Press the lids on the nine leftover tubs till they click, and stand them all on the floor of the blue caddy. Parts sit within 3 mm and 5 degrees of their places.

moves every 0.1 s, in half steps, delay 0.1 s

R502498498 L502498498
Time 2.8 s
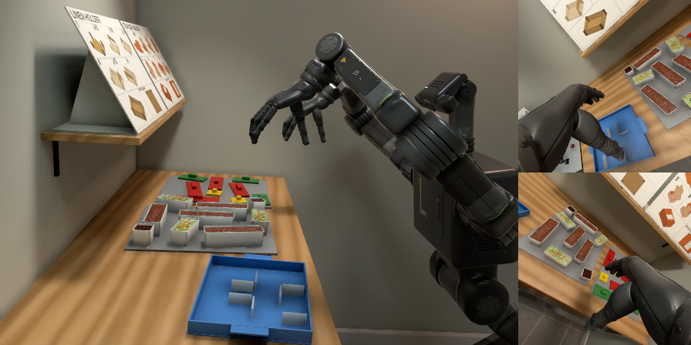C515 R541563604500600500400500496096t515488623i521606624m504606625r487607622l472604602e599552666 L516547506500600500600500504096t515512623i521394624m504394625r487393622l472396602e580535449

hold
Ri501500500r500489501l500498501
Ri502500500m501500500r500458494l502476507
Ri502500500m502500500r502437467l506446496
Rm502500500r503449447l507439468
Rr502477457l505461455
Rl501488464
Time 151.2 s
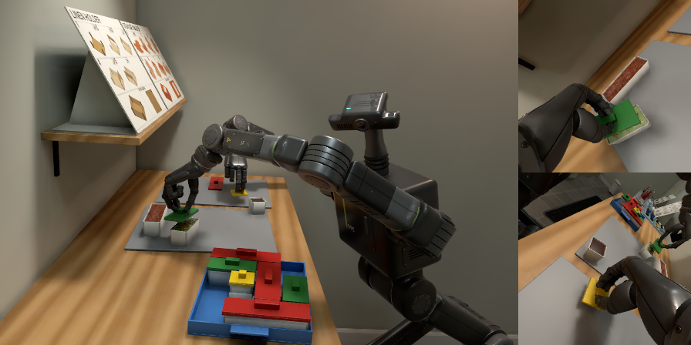C515 R491614628500600500515500401012t515531625i525557626m506558626r490541559l478540554e547593684 L456603538500600500598500480013t515468624i524441626m507440625r490458559l478460554e540554481

hold
hold
hold
L510510506503494501500
L515524510505486504500t503489497i499508497m499504499
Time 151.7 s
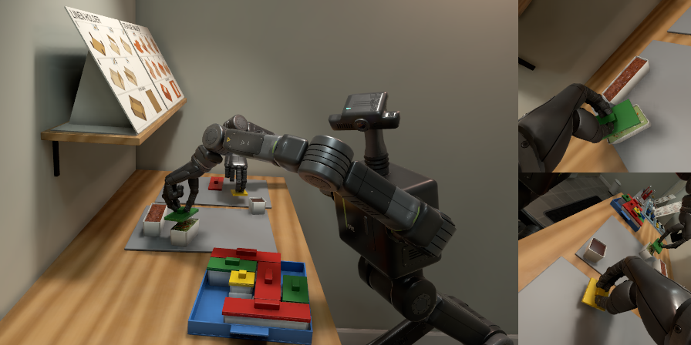C515 R491614627500600500515500401012t515531625i525557626m506558626r490541559l478540554e547593684 L456603538500600500598500481013t515468624i524441626m507440625r490458559l478460554e540554481

L515534510503486505500t504482495i498511496m499507498
L510534506502492503500t504480493i498512495m499508497r500499499l500499498
L507534503t503480493r500499498
L504530500t503480493i497512495
Rt503510497m500497499 L503526498r499499498
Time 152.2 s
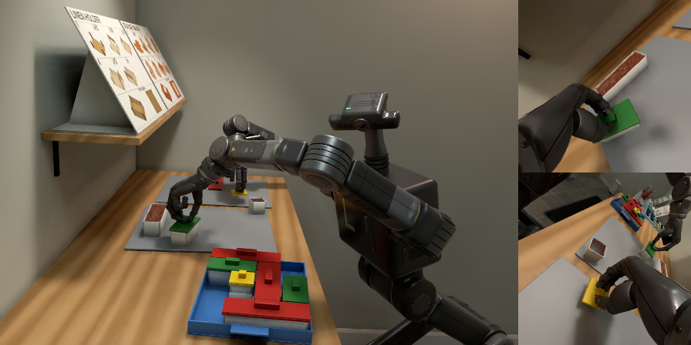C515 R491614627500600500515500401012t515531625i525557626m506558626r490541559l478540554e547593684 L458611540497600503599503488011t515467624i524443625m506441625r490458557l478459552e540553481

L503534498l500500499e492508507
L502536496t502480493i498511496m500508496
L502532499
L501516497
L501494497
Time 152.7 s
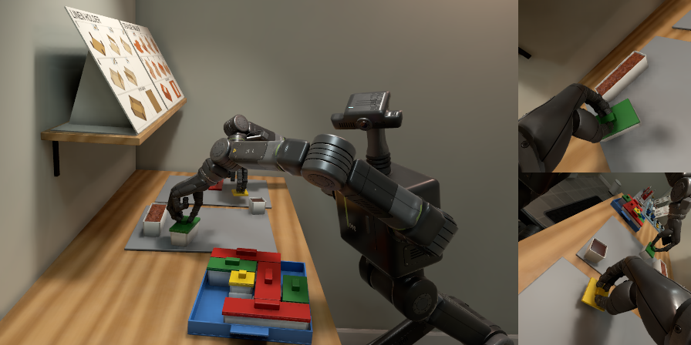C515 R492614628500600500515500401012t516531625i525558626m507558626r490541559l478540554e547593684 L458612540496600503599504489011t515466624i523442625m506440624r489457556l478459551e540553481

L502464499
L503436498
L506420499e512476512
L506432499e510480513
L504460500e501490513
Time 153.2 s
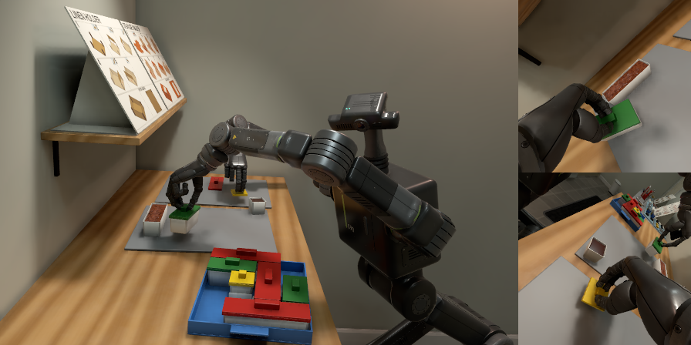C515 R491614627500600500515500401012t516531625i525558626m507558626r490541559l478540554e547593684 L458600540498600502599503488011t515467624i524442625m506440624r489457556l478459551e542551481

hold
hold
hold
hold
hold
L520490486
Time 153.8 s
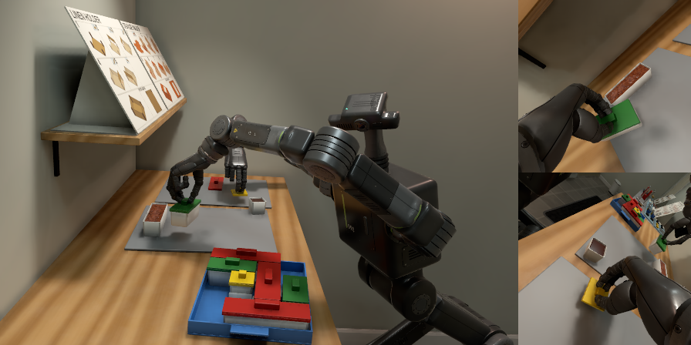C515 R491614627500600500515500401012t516531625i525558626m507558626r490541559l478540554e547593684 L458598540498600502599502488011t515467624i524442625m506440624r489457556l478459551e543549482

L539484472500498500500
Rt501509497m499496498 L561478454500496500500
L578474444500494500500e557464438
L586476437e567466432
L589478435500496500500e571472432
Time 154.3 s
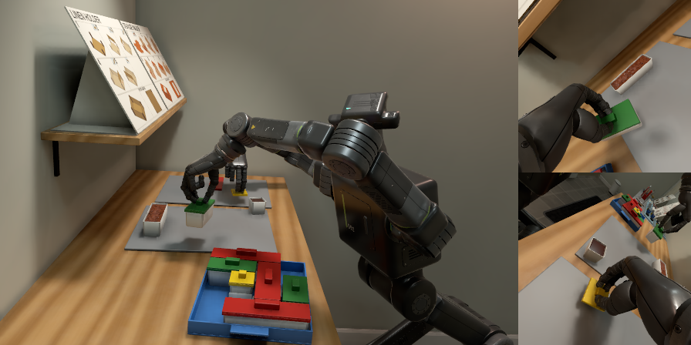C515 R491614627500600500515500401012t516531624i525557626m506558625r490541559l478540554e547593684 L471593531497600502600503491011t515467624i524442625m506440624r489457556l478459551e551544472

L589486435502496499500e571482432
L588486436502494499500e571492432
L589492435e564512424
L589496435499496498500e557534420
L589500435499494498500e559540423
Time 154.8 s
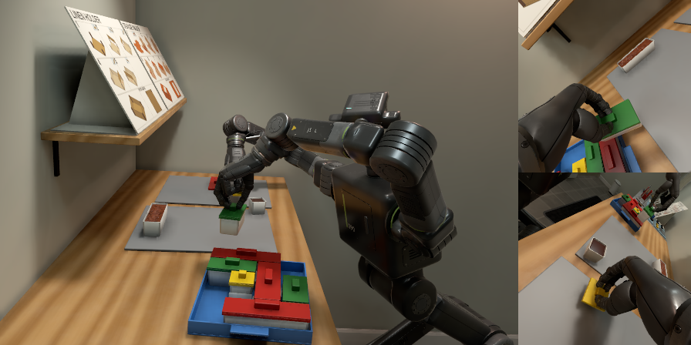C515 R491614628500600500515500401012t516531624i525557626m506558625r490541559l478540554e547593684 L493591514496600503600504495011t514467624i524442625m506440624r489457556l478459551e570541453

L589506435499494498500e560548425
L588510436500496500500e565550429
L588516436500496500500
L588522436499494498500e575556442
L583522439499494498500e572564448
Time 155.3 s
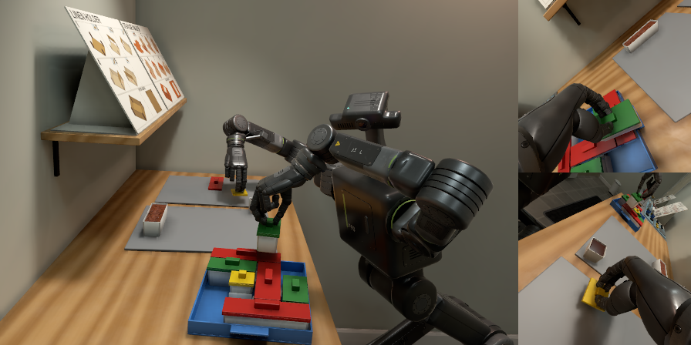C515 R491614627500600500515500401012t516531624i525557626m506558625r490541559l478540554e547593684 L516594498496600503600504500011t514467624i524442625m506440624r489457556l478459551e587552434

L568520450
Rt500509498m500497499 L550514463499498498500
L528506481
L512500493
Rt501507499
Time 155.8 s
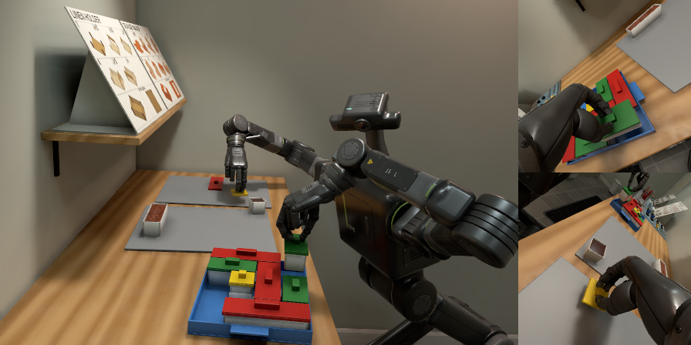C515 R491614627500600500515500401012t515531625i525557626m506558626r490541559l478540554e547593684 L529598489496600502600504502011t514467624i524442625m506440624r489457556l478459551e602564425

Rr500500501
hold
Ri499496499l501500501 L501506502
L500522504502498499500
L501538506
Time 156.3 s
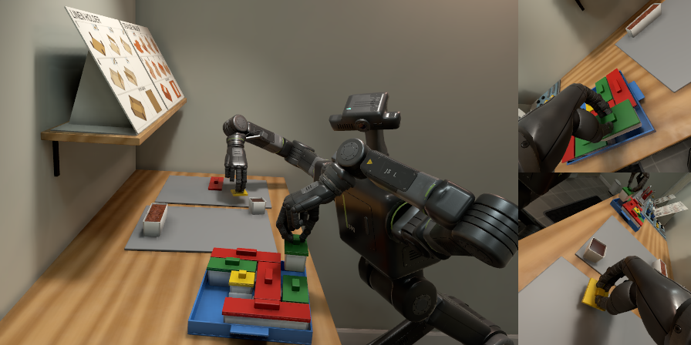C515 R491614627500600500515500401012t515531625i525557626m506558626r490541560l479540554e547593684 L528599489497600502600503503011t514467624i524442625m506440624r489457556l478459551e602564425

L502550503
L503548501
L503538498
L503526498500500500500
L502516499t504480493
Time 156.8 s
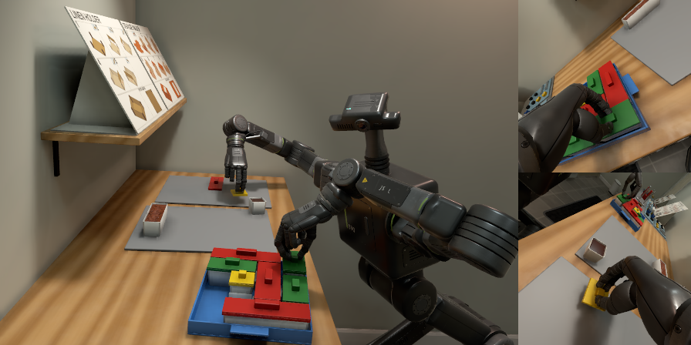C515 R491614627500600500515500401012t515531625i525557626m506558626r490541560l479540555e547593684 L528611490497600503600503503011t514467624i524442625m506440624r489457556l478459551e600568424

L502508499
L502502499
hold
hold
R496498474500504500500 L503498501t502489497i499506498m500505498
R492498447500506500500 L503496501t500499500i500501500m500501500
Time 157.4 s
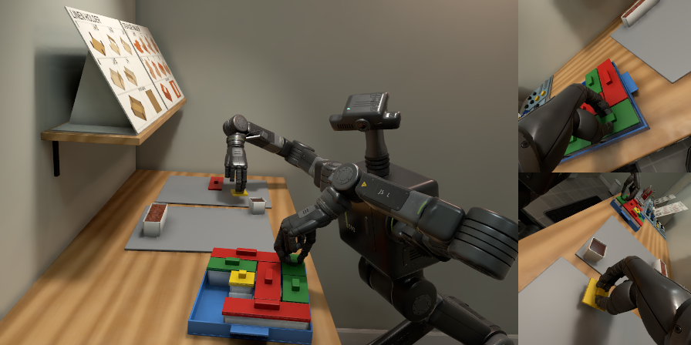C515 R491614627500600500515500401012t515531625i525557626m506558626r490541560l479540555e547593684 L528612490497600503600503503011t515467624i524442625m506440624r489457556l478459551e600570423

R484498414500510500500 L502496499t500501500i500499500m500499500
R482498395500514500500 L501492497t500501500i500498500m500498500
R480498384500516500500t502508498i499495498 L501472497t500501500i500498500m500498500e505486504
R479498382498516501500 L495452491500502500500t500502500i500497500m500497500e508482505
R480498384499516503500t502509498 L474454469500508500500t500508500i500491500m500492500r500501502l500500501e510496501
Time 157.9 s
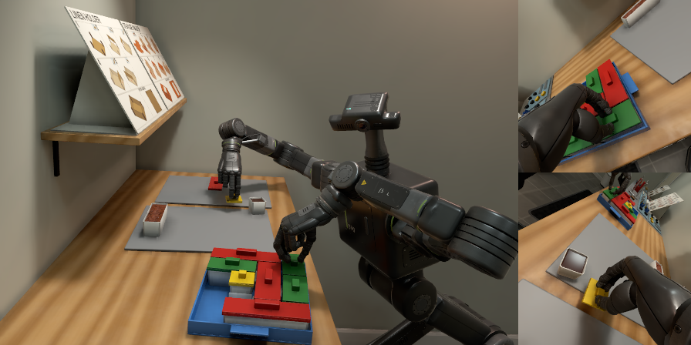C515 R487614606501600500505500400012t515531625i525557626m506558626r490541560l479540555e534594679 L528610489497600503600503503016t515469624i524439626m506438625r489457556l478459551e600568424

R480498384499516503500l500500499 L453468444499516498500t500509500i500489500m500491500r500500504l501502505
R478498381498516501500r500500499 L435484422499520498500r500501504l501501504
R477498383498514501500e422494432 L428494415500524500500r501503504l501502504
R479498382498514501500e425490424 L426500414500524500500r501502504l501502503
R480496384499516503500e429486416 L427498416498524501500r500501505l501501503
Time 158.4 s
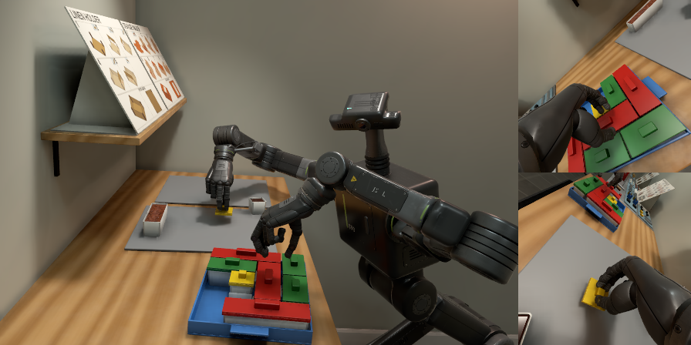C515 R481615576501600500492500400012t515531625i525557626m506558626r490541559l478540554e513594664 L515603475499600503599501489035t515478624i524428626m506429625r490459561l478460555e601572423

R478496385498516501500 L427498416497524502500m500499500
R479498387498516501500 L427498416497524502500l500500501
R478500385500516500500 L427500416497524499500r500500501l500500501
R477498383501516502500 L425498417497524499500e438498516
R476498386499516503500e462480397 L428498417498524501500l500499501
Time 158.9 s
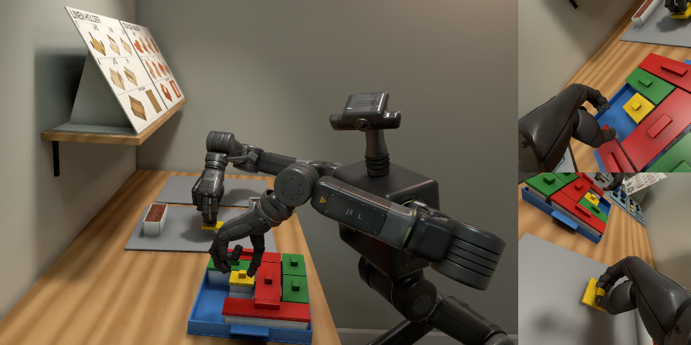C515 R475615546501600500478501402012t515531625i525557626m506558626r490541559l478540554e496591641 L496604453500600502595500468036t515478624i524428626m506428625r490460565l479462559e591575423

R478498385499516503500e471480396 L429496419497524502500
R477496388498516501500e478482392 L441498433497520502500
R477498388498516501500e484486386 L457498451497514502500
R476500389499516503500e492490388 L477498474
R478498385499516503500e500486379 L493494492498502501500
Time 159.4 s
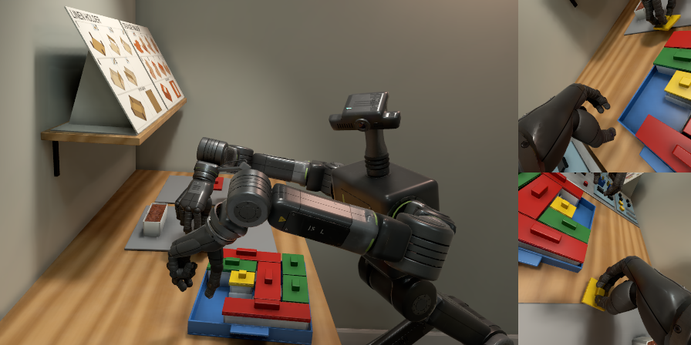C515 R469615516501600501465501406012t515531625i525557626m506558626r490541559l478540554e489586614 L479604434501600501587500451036t515479624i524428626m506427625r490460566l478461560e573574430

R477498388498516501500e510486380
R477498388498516501500 L504496502
R475498387499516503500
R476504389499514503500
R477520399499514503500e554492375
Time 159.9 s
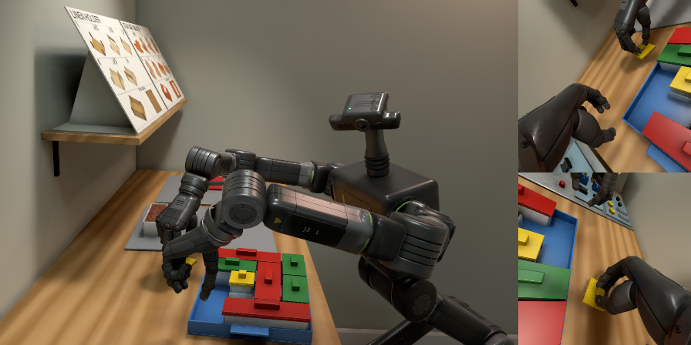C515 R463615486501600501453501412012t515531625i525557626m506558626r490541559l478540554e493583582 L478604433500600500587500450036t515479624i524428626m506427625r490460566l478461560e571574430

R481536418499512503500e557502389
R486536450498508504500e539512425
R494530478498504501500
R495518499
Rt502508498
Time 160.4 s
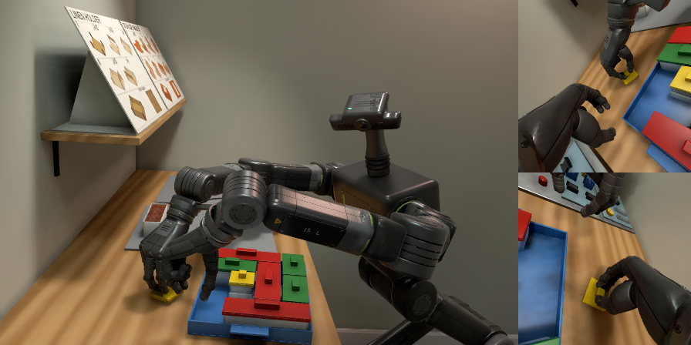C515 R459623467501600501446501416012t515531625i525557626m506558626r490541559l478540554e503584560 L478604433500600500587500450036t515479624i524428626m506427625r490460566l478461560e571574430

hold
Rr500500501l501500501
hold
Rt502509498
L500496504
Rr500501499l500500499 L500496507
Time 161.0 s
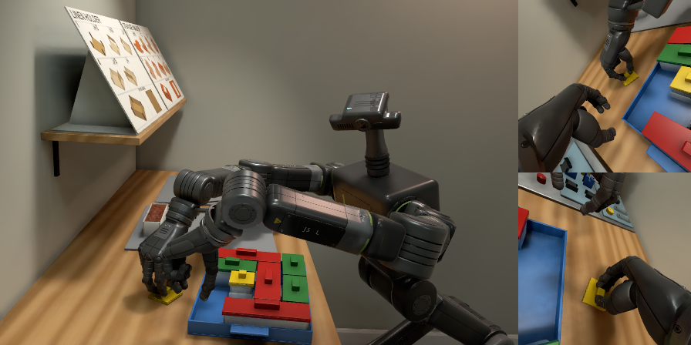C515 R459624467500600500445500416012t515531625i525557626m506558626r490541560l479540555e503585559 L478604433500600500587500450036t515479624i524428626m506427625r490460566l478461560e571574430

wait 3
R502498503t501505499i499497499m500498499
R502496503t500501500i500500501m500499500
Rt500499500i500501500m500501500
R500492504t500498500i500502500m500502500
R502472503t500498500i500502499m500503500
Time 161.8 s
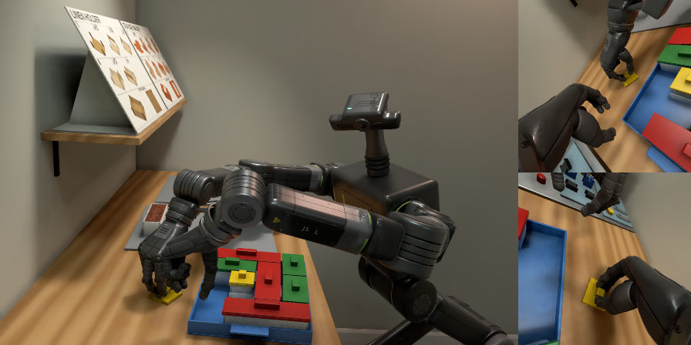C515 R459623467500600500445501416014t515529625i525558626m506559626r490542559l478540554e503584559 L478604433500600500587500450036t515479624i524428626m506427625r490460566l478461560e571574431

R503448510t500497500i500503500m500503500 L501498506
R505442536t500494500i500510500m500508500r500500502l500500502 L493502520
R503452568498502501500t500490499i499514499m500513499l500500503 L483510538
R503472598t500486499i499517499m500516499e444480610 L468518563
R504490616t500484500i499517500m500517500r500500502 L458524578
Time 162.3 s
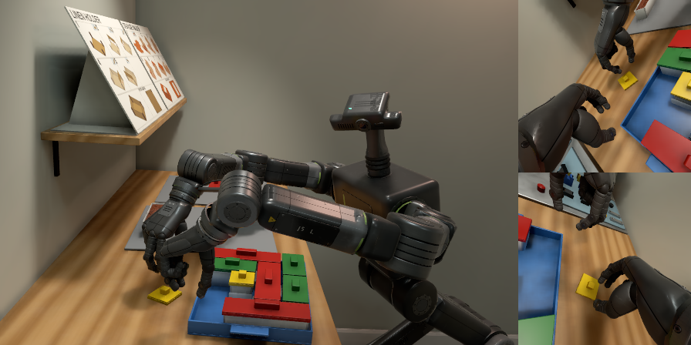C515 R459613476499600500445499417034t515521625i524570625m506570625r490542561l478540556e500580567 L475605438500600500587500450036t515479624i524428626m506427625r490460566l478461560e570575431

R506498624t500485500i500515500m500515500l500500502 L455528585
R508498623t500492500i500510500r500500502 L456530587
R508498623r500500502 L458534586e455506529
R507500621 L460534582e460504531
R505500622502498499500r500499501l501499501 L465530567
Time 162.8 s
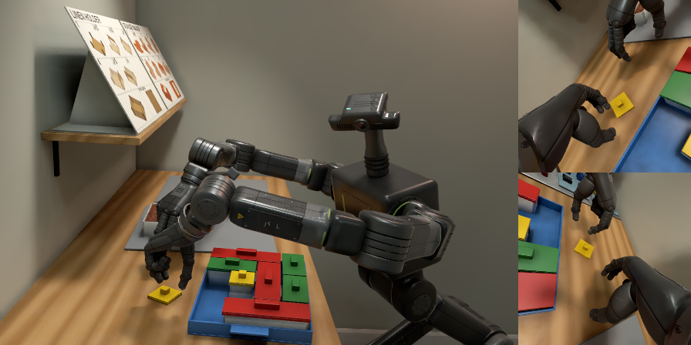C515 R460612506499600499444499417068t515506625i524588625m506588625r490542564l478540558e490579600 L464614459501600500587499450036t515479624i524428626m506427625r490460566l478461560e561576437

R507498621502496499500r500499501e508510612 L476522549
R507498621501496497500e516510609 L489512525
R507498621501496497500r500499501e523512605
R507500621502494499500e530520605 L503496501501500502500
R507500621502492499500e536520600
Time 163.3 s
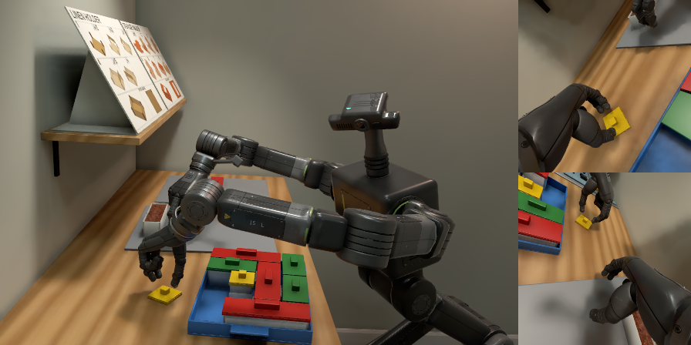C515 R462612537500600499447499415068t515505625i524588625m506588625r490540565l479539559e493581629 L459618468500600500587500450036t515479624i524428626m506427625r490460566l478461560e555577441

R504500621502492499500e542518594
R506498620502492499500
R506498620502492499500
R506498620500492500500
R506498620500490500500
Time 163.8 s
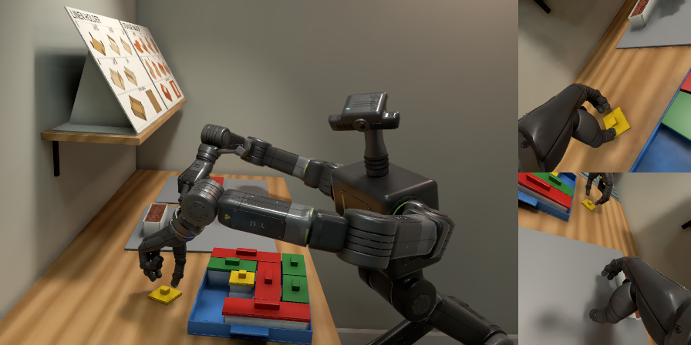C515 R463612567500600500453500412068t515505625i524588625m506588625r490540566l479539559e505587654 L459618468500600500587500450036t515479624i524428626m506427625r490460566l478461560e555577441

R508498619502488499500
R508498619502488499500
R506498615501488497500
R505498618500488500500
R507500617502486499500
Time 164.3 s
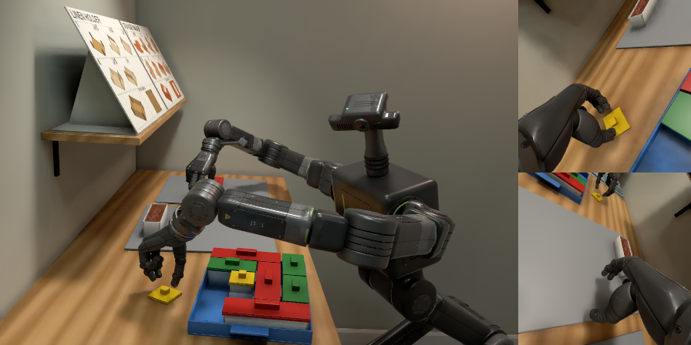C515 R464612598500600500462500407068t515506625i524588625m506588625r490540566l479539559e521591671 L459618468500600500587500450036t515479624i524428626m506427625r490460566l478461560e555577441

R507500617502486499500
R506500615502484499500
R506502615500484500500
R507504614500484500500
R507504617502484499500
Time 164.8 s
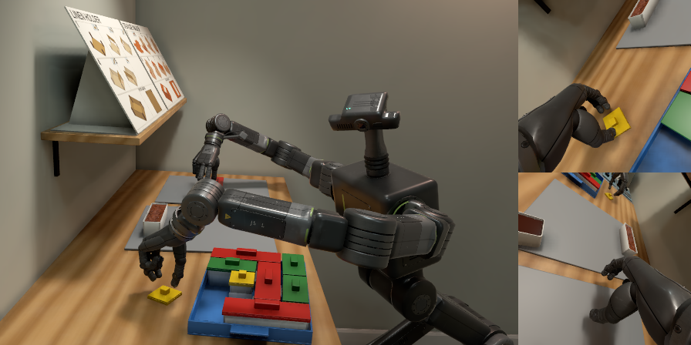C515 R465613629500600499475499403068t515506625i524588625m506588625r490540566l479539559e533593679 L459618468500600500587500450036t515479624i524428626m506427625r490460566l478461560e555577441

R507502617503482501500
R506504615503480501500
R507506617502480499500
R507506617502480499500
R505504611502480499500
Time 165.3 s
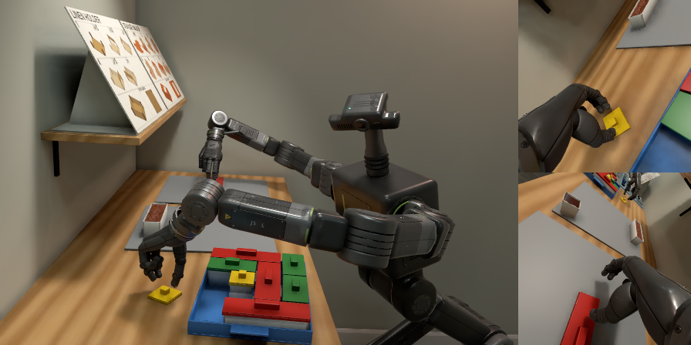C515 R466615659500600499491499400068t515506625i524588625m506588625r490540566l479539559e537594680 L459618468500600500587500450036t515479624i524428626m506427625r490460566l478461560e555577441

R504502577503484501500
R503500540503490501500e480492491
R503498521e489486493 Le497498502
R502498520502496499500e490482494 Le497500502
R502498520502496499500e489480493 Le496504500
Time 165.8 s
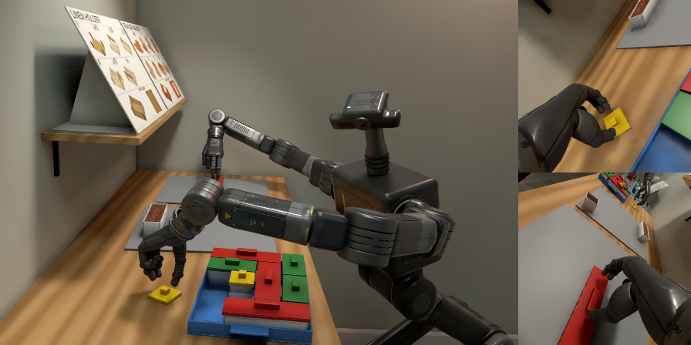C515 R467616675500600499501499400068t515506625i524588625m506588625r490540566l479539559e532592678 L459618468500600500587500450036t515479624i524428626m506427625r490460566l478461560e555577441

R502496515e491484493
R502496508e495492496 L502498499
Re498496497
hold
hold
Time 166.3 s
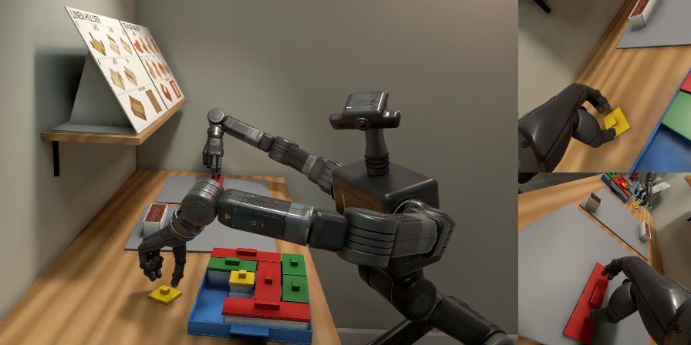C515 R467616678500600500503500400068t515506625i524588625m506588625r490540566l479539559e531589677 L459618468500600500587500450036t515479624i524428626m506427625r490460566l478461560e555577441

hold
hold
L503498498
L504498495
hold
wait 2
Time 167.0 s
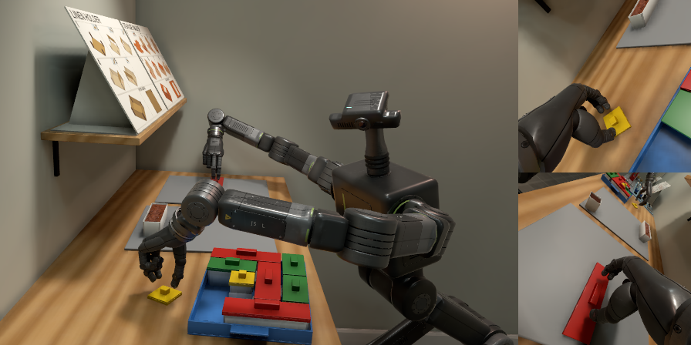C515 R467616678500600500503500400068t515506625i524588625m506588625r490540566l479539559e531589677 L459618467500600500587500450036t515479624i524428626m506427625r490460566l478461560e555577441

R503496498500508500500t500502500i500497500m500497500 L502508499500496500500t500496500i500505499m500503500
R503496498500516500500t500508500i500491500m500491500 L502518499500492500500t500495500i500507499m500504500
R504496500499528503500t500510500i500488500m500488500 L502524499500492500500t500495500i500506500m500504500
R502496499499534503500t500510500i500488500m500488500 L502520499t500495500i500504500m500504500
R504498500500538500500t500509500i500495500m500495500 L504514500t500496500i500504500m500504500
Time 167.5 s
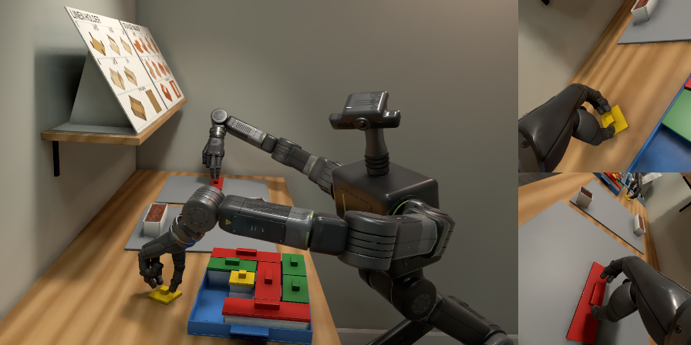C515 R467616678500600500488500401050t515513625i524578626m506578625r490540566l479539559e534591679 L459622467500600500589500454026t515474624i524434625m506431625r490460566l478461560e556578440

R502498499500540500500t500503500i500496500m500496500 Lt500496500i500505500m500504500
R502496499500540500500t500503500e531524514 Lt500496500i500504500m500504500
R503496498500540500500i500498500 Lt500496500i500505500m500504500
R503496498500540500500t500506499i500496500m500497500r500500498l500500498 Lt500496500i500505500m500504500
R503496498499540503500t500502500i500499500m501500500r500500501l500500501e528524509 Lt500500499i499500500m500504500e499500503
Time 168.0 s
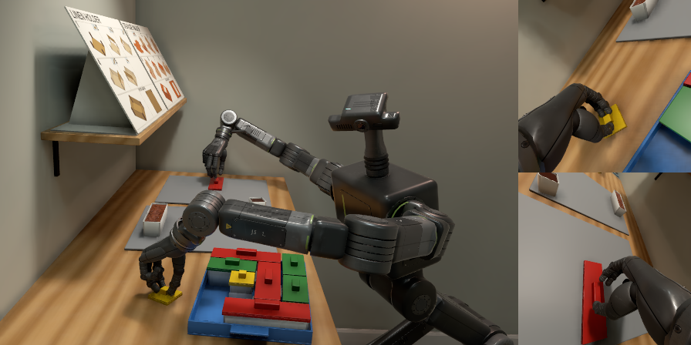C515 R467616677501600500455500411038t515520625i524573626m506572625r490540566l479539559e542596683 L459624468500600500589500454015t515468625i524440626m506438625r490460566l478461560e556580439

R503498498501540502500r500500501l500500501 L502498499m500505500
R502496499500540500500t500499500m500501500 Lt501496499i500503499m500500499
R503498501500538500500i500501500 Lt501491498i500506499m500501499r500500498l501500499
R502498499500538500500 Li500505499m500500499r500500497l501500497
R503498498500540500500
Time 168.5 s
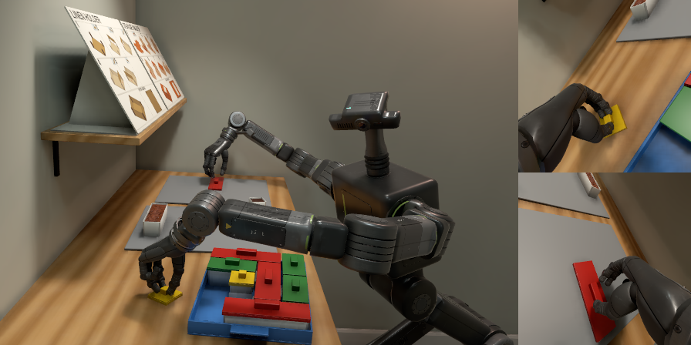C515 R467616678500600500427500432036t515522624i524572626m506572625r490540566l478539560e550601685 L459624467500600500589500454013t515468624i524441626m506439625r490460565l479461559e556580440

R503496498500540500500 L505494501t501493499r500500497l500500497
R503496498501540502500 L511478510m500502499r500500497
R502496499501538502500 L519458521500502500500l500499498e507474500
R502496499500538500500 L531434537500506500500e514460501
R503498501498540501500 L543422549500510500500r500499498l500499498e521456499
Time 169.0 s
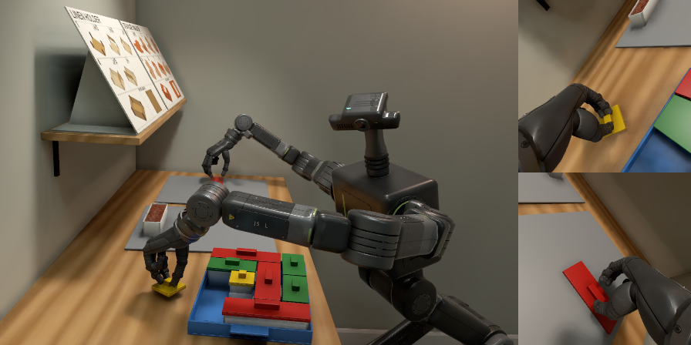C515 R467616677500600500408500462036t515522624i524572626m506572625r490540566l478539560e555605686 L461618471500600500588500453012t514467625i524441626m507439625r490460561l479460555e557577439

R503496498500540500500e510510501 L553426562500512500500e523460500
R503498498500538500500 L562444573500512500500e523466496
R501496497500530500500 L567470581500514500500e520476495
R502498499500522500500 L572486585500514500500e521484492
R502498499501514502500 L573496587502514499500e516486495
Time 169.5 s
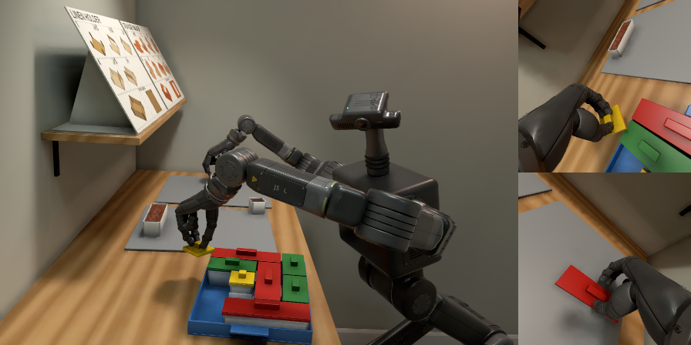C515 R467616677500600500400500493036t515522624i524572626m506572625r490540566l478539560e558606686 L476605489500600499583500444012t514467625i524441626m507439625r490459559l478459553e563568438

L573496587502514499500e513482499
R503496498500500500500 L573496587502516499500e506480506
L574500589500516500500e501482509
R502496499 L573502587500516500500e495484512
L571502588502516499500e495478515
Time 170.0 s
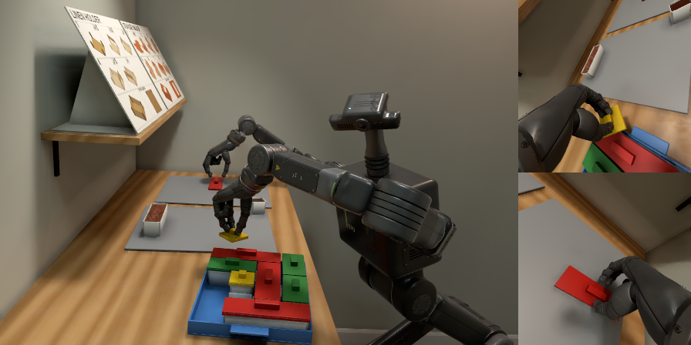C515 R467616677500600500400500497036t515522624i524572626m506572625r490540566l478539560e558607686 L494605512499600499575500434012t514467625i524441626m507439625r490459559l478459553e566563438

L573508587502514499500
L573512587502514499500
L573516587500516500500
L572520585500516500500e476474538
L572524585502514499500e474470546
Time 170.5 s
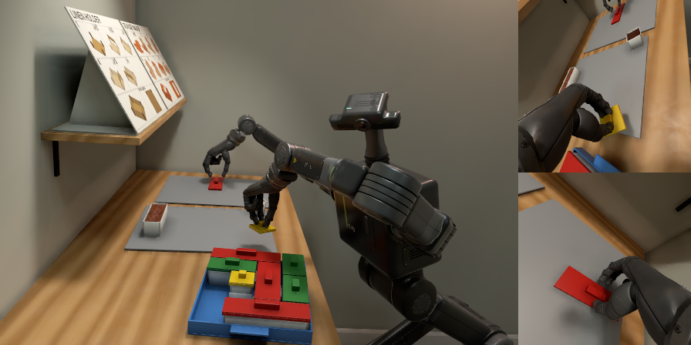C515 R467616677500600500400500496036t515522624i524572626m506572625r490540566l478539560e558607686 L512608534500600499565500424012t514467625i524441626m507439625r490459559l478459553e562558444

L569526580502514499500e472474547
L556522567500512500500e474476546
L543518549500508500500
L524508525
L510502508502502499500
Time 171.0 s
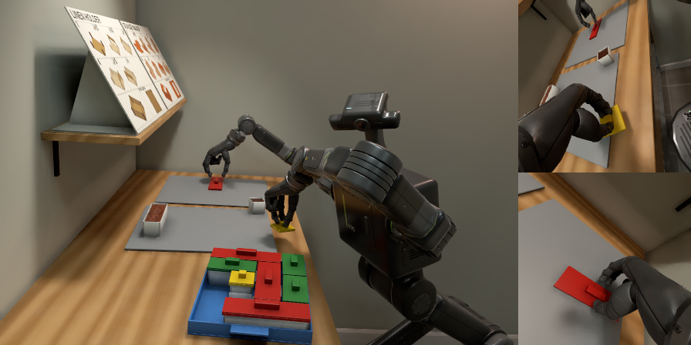C515 R467616678500600500400500496036t515522624i524572626m506572625r490540566l478539560e558607686 L526614552500600499557499418012t514467625i524441626m507439625r490459559l478459553e556551455

Lt503493498i499505498r500499500
L501498497
hold
hold
R502508499t500505500i500494500m500495500
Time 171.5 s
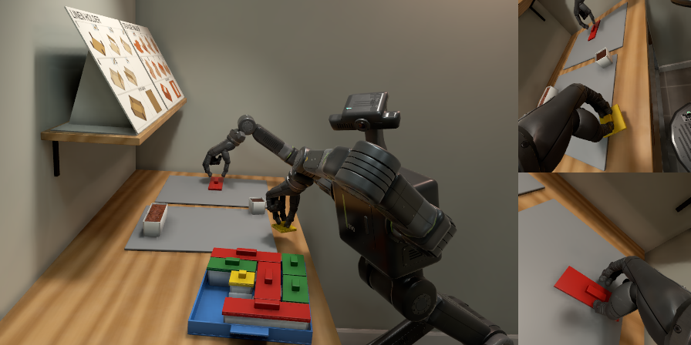C515 R467616677500600500400500496036t515522624i524572626m506572625r490540566l478539560e558607686 L526614552500600500557500418012t515467625i524441625m507439625r490458559l478459553e556551456

R502520499
R502524499t500505500i500494500m500495500
R502520499t500504500i500494500m500495500
R502510499t500504500i500494500m500495500
Rt500504500i500494500m500495500
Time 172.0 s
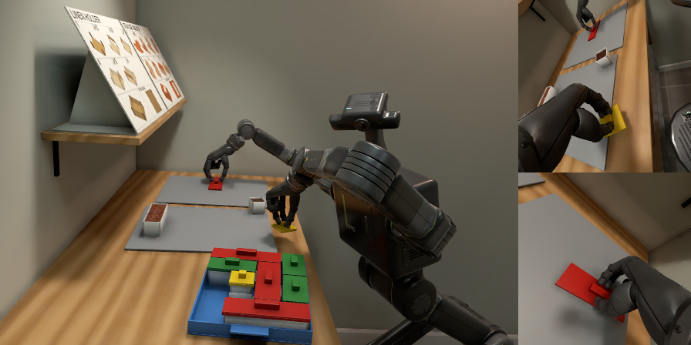C515 R467621677500600500400500496022t515528624i524564626m506565625r490540566l478539560e560608686 L526614552500600500557500418012t515467625i524441625m507439625r490458559l478459553e556551456

Rt500504500i500494500m500495500
Rt500504500i500494500m500495500
Rt500499500i500499499m500495500
Rm500495500 Lt501494499m500501500
Rt500507498i499495499m500499499
